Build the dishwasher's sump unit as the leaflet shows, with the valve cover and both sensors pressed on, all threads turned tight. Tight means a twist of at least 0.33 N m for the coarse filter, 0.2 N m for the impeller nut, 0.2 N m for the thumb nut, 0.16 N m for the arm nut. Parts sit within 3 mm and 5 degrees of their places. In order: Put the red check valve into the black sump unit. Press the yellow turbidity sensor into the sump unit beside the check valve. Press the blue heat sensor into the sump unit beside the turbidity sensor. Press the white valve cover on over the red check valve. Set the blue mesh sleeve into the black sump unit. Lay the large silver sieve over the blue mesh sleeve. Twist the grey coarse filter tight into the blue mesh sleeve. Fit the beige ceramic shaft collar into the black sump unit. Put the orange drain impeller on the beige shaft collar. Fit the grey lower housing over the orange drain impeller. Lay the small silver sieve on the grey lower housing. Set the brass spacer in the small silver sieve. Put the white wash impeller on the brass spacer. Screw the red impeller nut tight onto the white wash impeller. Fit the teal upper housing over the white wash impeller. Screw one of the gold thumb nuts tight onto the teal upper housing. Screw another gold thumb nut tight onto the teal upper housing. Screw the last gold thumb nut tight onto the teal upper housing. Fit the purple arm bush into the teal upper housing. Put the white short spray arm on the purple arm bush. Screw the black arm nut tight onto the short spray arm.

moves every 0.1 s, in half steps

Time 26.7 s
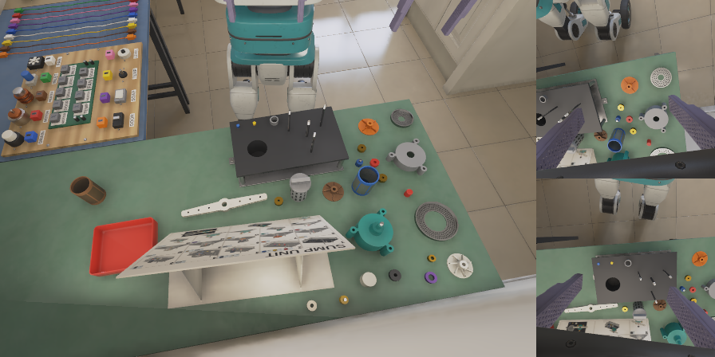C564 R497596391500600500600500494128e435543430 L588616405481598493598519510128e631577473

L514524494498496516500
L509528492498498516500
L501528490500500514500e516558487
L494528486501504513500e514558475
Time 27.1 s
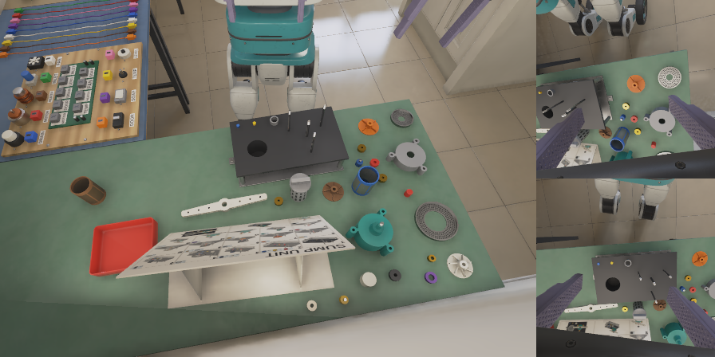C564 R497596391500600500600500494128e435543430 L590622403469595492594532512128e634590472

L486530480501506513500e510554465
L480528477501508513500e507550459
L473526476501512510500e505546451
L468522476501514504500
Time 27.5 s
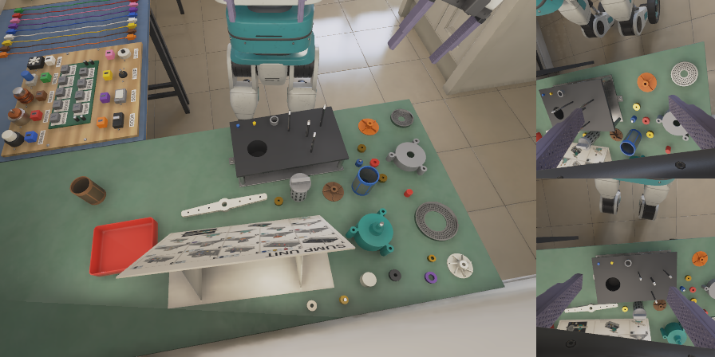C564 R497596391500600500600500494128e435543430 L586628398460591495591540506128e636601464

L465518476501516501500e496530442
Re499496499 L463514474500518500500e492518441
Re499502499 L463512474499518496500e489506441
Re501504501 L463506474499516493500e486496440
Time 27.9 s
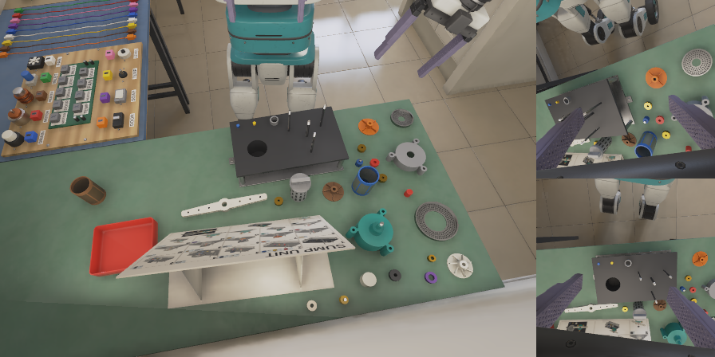C564 R498596391500600500600500494128e434543430 L578632393460592501592540494128e634606451

L466502474500516489500e482490442
Re500496500 L469500477499516487500e482480445
L473498479496516484500e481472455
L480494480496514482500e481470457
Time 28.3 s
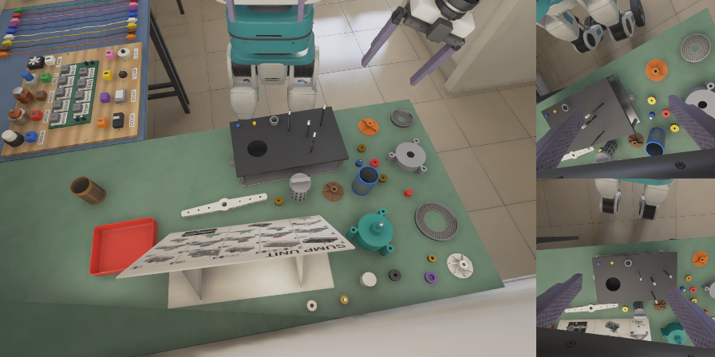C564 R497596391500600500600500494128e435543430 L571632387470595505594530482128e630602439

L485492481496512482500e480466463
L487492482497510483500e482464470
L492490486496508482500e480468472
L496490487494506483500e482468479
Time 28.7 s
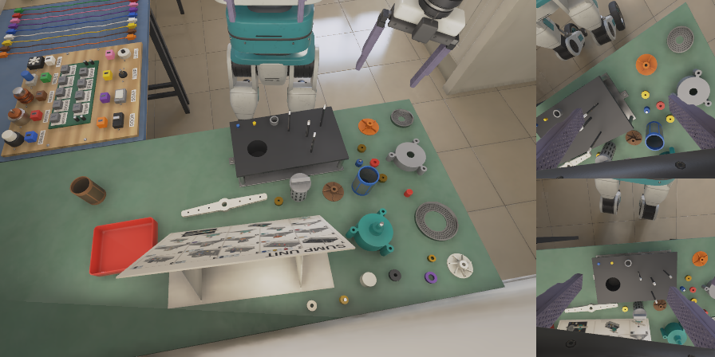C564 R497596391500600500600500494128e435543430 L568630384484599504595516474128e626594431

L499490487496504484500e483468483
L501488490497504486500e486468489
L503490492496504487500e487470493
L503492492496502490500e489476494
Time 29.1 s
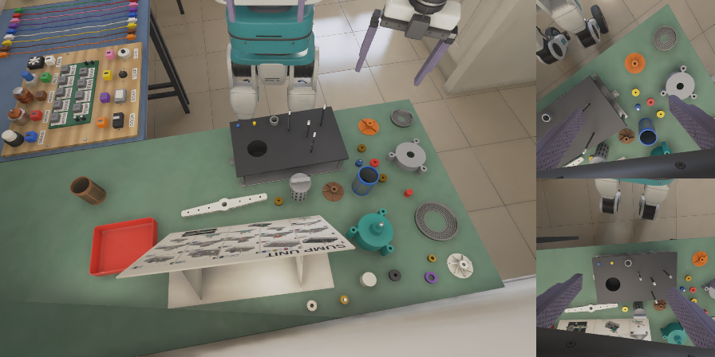C564 R497596391500600500600500494128e435543430 L569627381496600502595505470128e623587428

L503492494497500491500
L501494496
L500498497499500499500
L500500500
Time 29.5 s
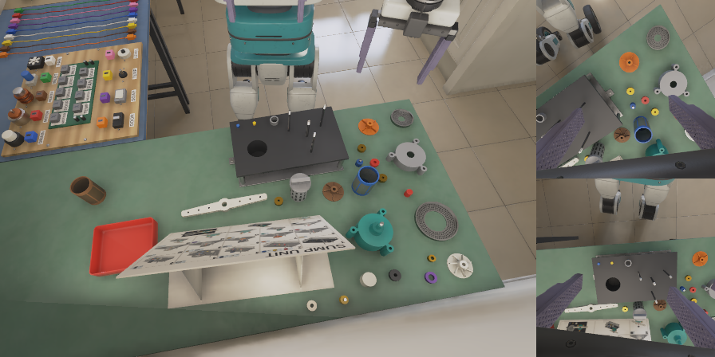C564 R497596391500600500600500494128e435543430 L569626380500600500595500470128e621585427

hold
hold
R479504498497498500500 L504498504493502501500
R453508495493496501500 L510496510486504503500
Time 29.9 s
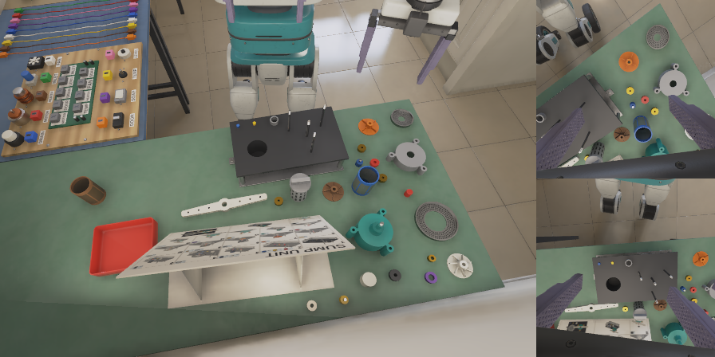C564 R496596391500600499600500495128e433543430 L569626381499600498595500470128e622586429

R431510492487494501500 L513492518479504507500
R417512492486490500500e415500528 L515490521473504510500
R407514491484490498500e405506535 L517490520470504510500
R401516491483490500500e402514537 L515492519474504508500
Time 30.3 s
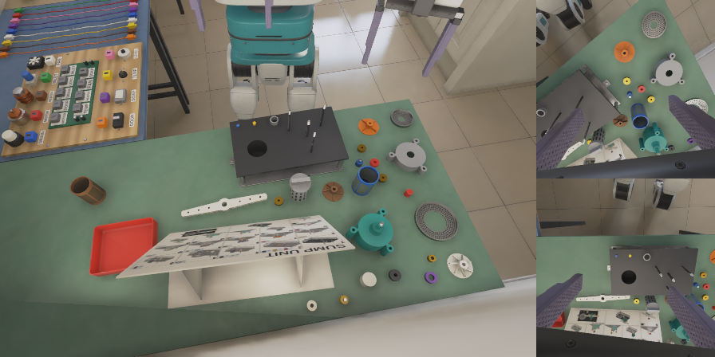C564 R478599389501599488600499501128e415543436 L573624385493597479594500467128e630591441

R398516491483490500500e402524537 L513492516482504507500
R400516489483490500500e405532540 L508496511486502506500
R398516488484490501500e409540542 L504498504
R400516489483490500500e412548545
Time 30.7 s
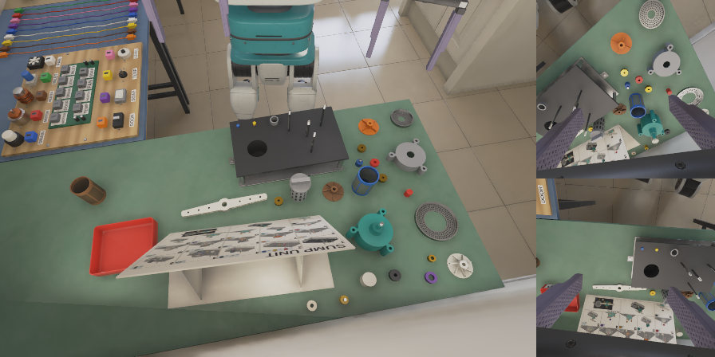C564 R456603387503597476600499509128e393551445 L575623387488594468594500465128e634596450

R400516489483490500500
R401516491484490498500e416578538
R401514491484490498500e423586539
R401514491484492498500
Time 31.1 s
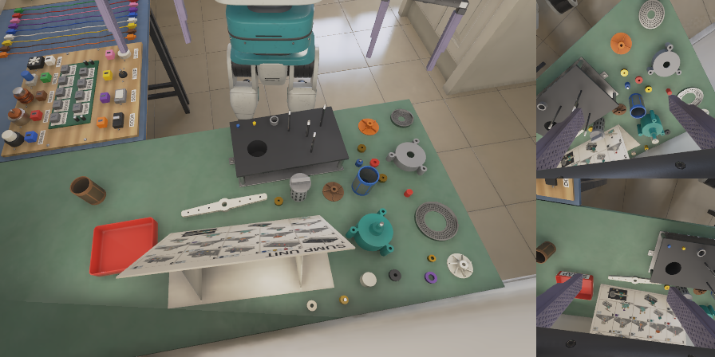C564 R434606385507593464598499518128e374567454 L575623387488594468594500465128e634596450

R407514491484492498500
R419512492487492498500
R438510494490494499500
R456506495492496500500
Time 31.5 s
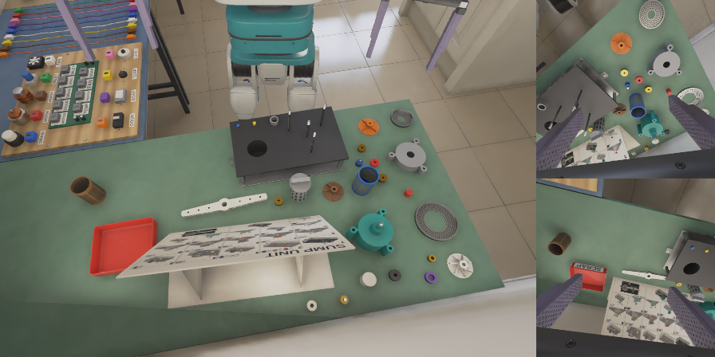C564 R417609383512589455597499524128e365583464 L575623387488594468594500465128e634596450

R477504497
hold
hold
hold
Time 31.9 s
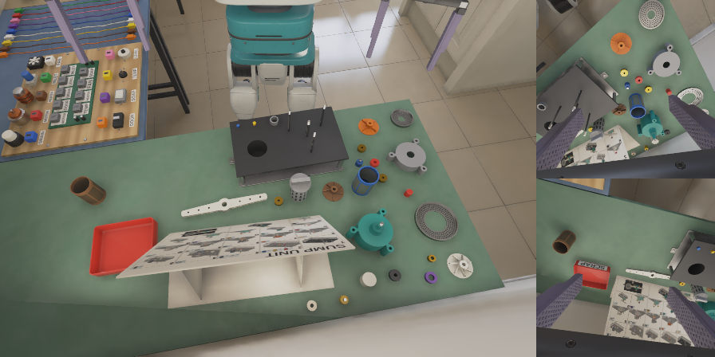C564 R414609383512588453597500524128e364586465 L575623387489594468594500465128e634596450

hold
R500510500e501506501 L500510500e500510503
R500524500e501520501 L500524500e500524503
R500530500e500530500 L500530500e500532500
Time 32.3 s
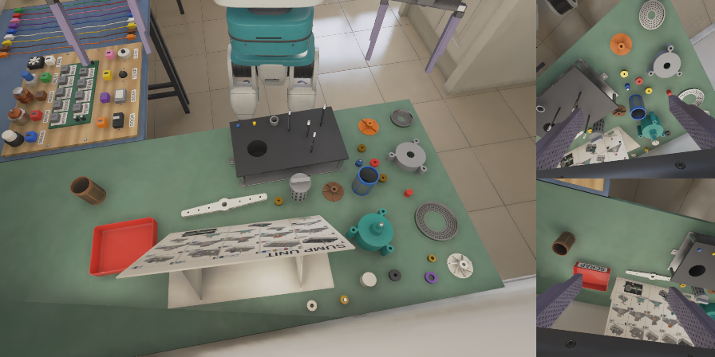C564 R414612383511588453597500524128e364588466 L575626387489594468594500465128e634599450

R500524500e500524500 L500524500e500526500
hold
hold
hold
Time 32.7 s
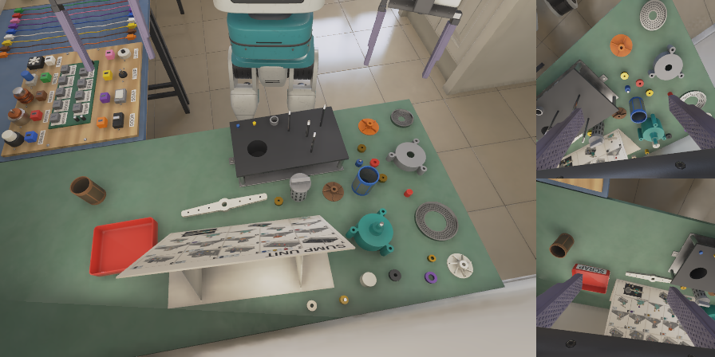C564 R414615383511588453597500524128e364591466 L575629387489594468594500465128e634602450

hold
hold
B505500499
B517500497
B533500494
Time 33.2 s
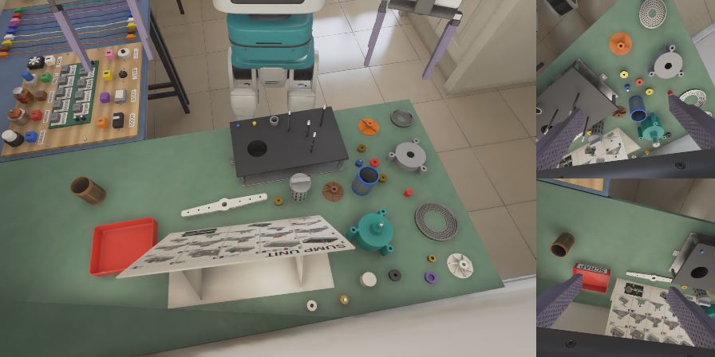C564 R413614381511588453597500524128e364591463 L574629385488594468594500465128e633602447

B546500491
B552499489
B551499490
B544500492
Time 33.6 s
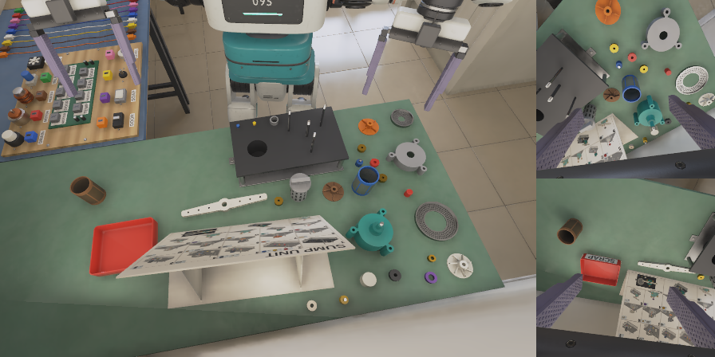C564 R408615361510588453598500521128e362591446 L570629360487594469593500462128e631602422

B532500494
B516500496
hold
hold
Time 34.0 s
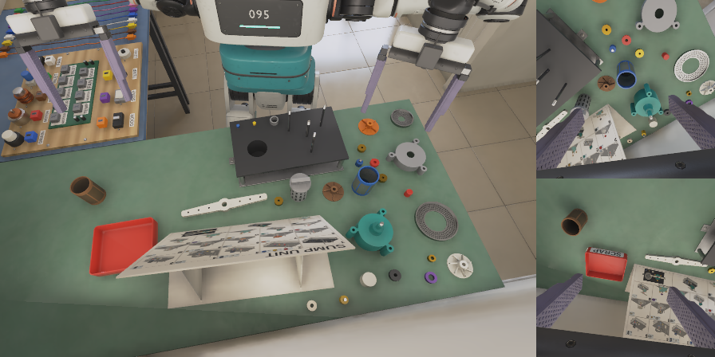C564 R406615353509588453598500520128e361591439 L567629350487594469592500461128e629602411

hold
hold
hold
hold
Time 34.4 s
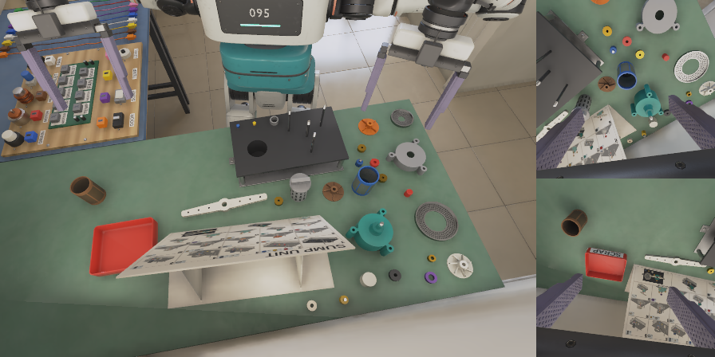C564 R407615354509588453598500520128e361591439 L568629351487594469592500461128e629602411

L510518493503490500492
L521536485507478499477
L534556478511466497500
L541568473513458496469
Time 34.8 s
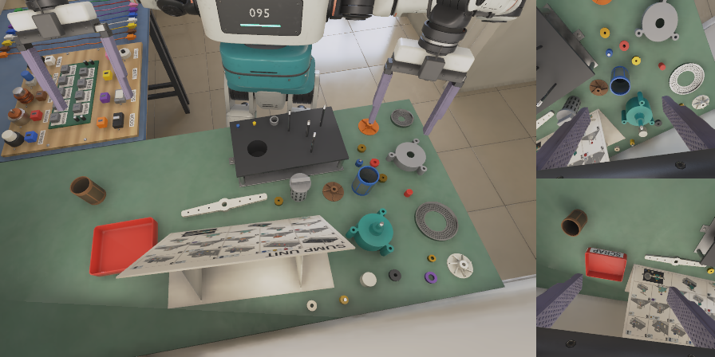C564 R407615354509588453598500520128e361591439 L572636348493596472597500476105e629603411

L544576471514452497500
L547580468516450499483
L547582468516450502500
L545580469514450503484
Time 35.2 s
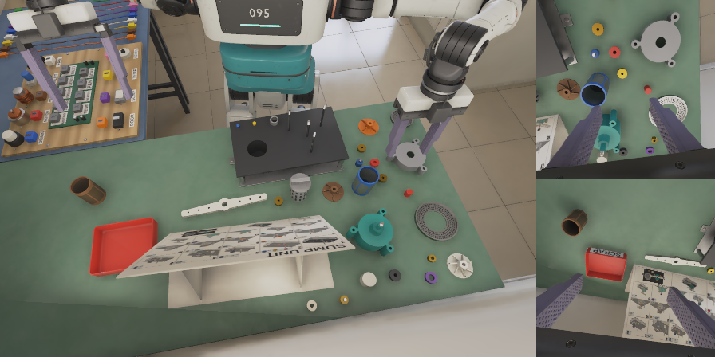C564 R407615354509588453598500520128e361591439 L582654341502599483599500513072e629605408

L545580469514448503500
L543580469514450503487
L538574471513454504500e490502476
L536564473510458507494e492500480
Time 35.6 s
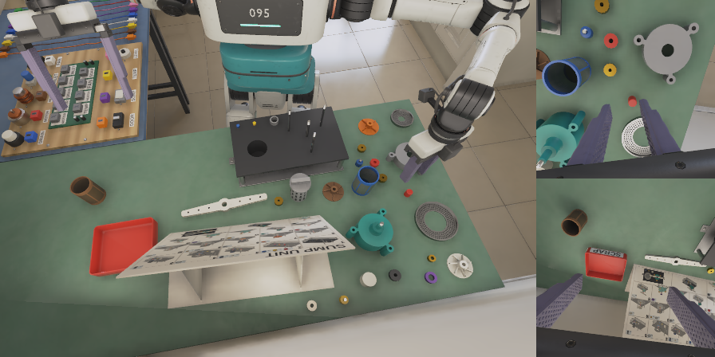C564 R407615354509588453598500520128e361591439 L591671335503600496588499548042e627607403

L527548479506468506500
L517536486504478504500
L510518493501488501500
hold
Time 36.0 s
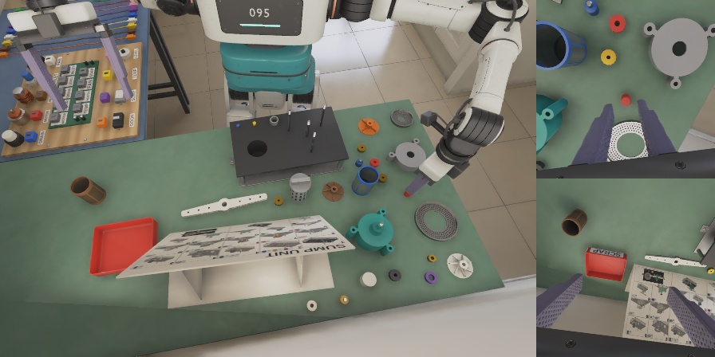C564 R407615354509588453598500520128e361591439 L596680331500600500577500564036e626607400

hold
hold
hold
hold
L499514501
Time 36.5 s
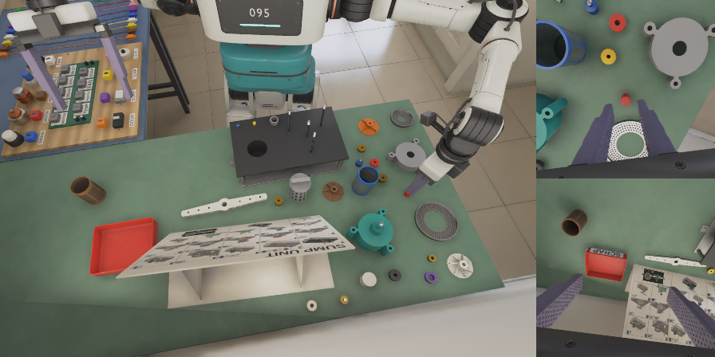C564 R407615354509588453598500520128e361591439 L596679331500600500577500564036e626607400

L499528501
L499536501
L500536500
L500532500
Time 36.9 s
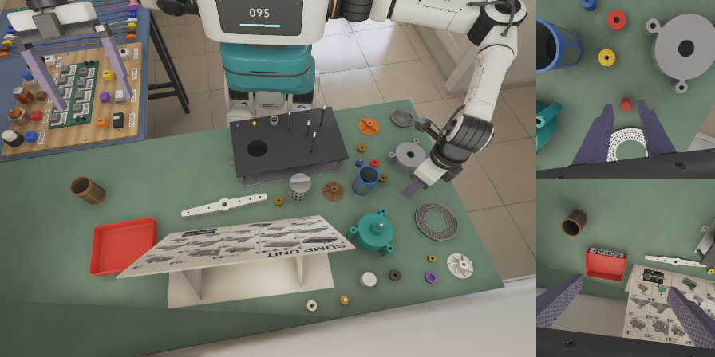C564 R407615354509588453598500520128e361591439 L595686332500600500577500564036e626609400

L500526500
L499514499
hold
L500500500
L500500500500500500464
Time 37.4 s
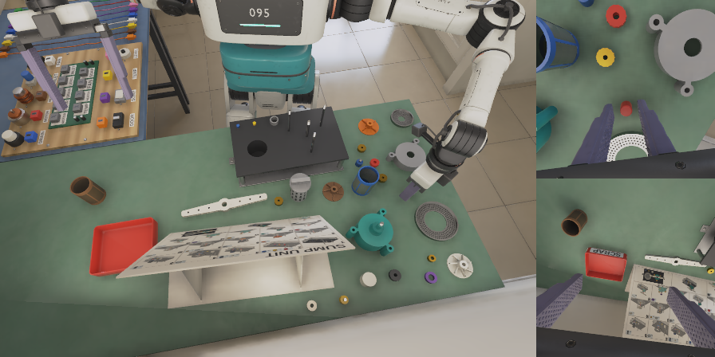C564 R407615354509588453598500520128e361591439 L595690331500600500577500564036e625610399

hold
hold
hold
hold
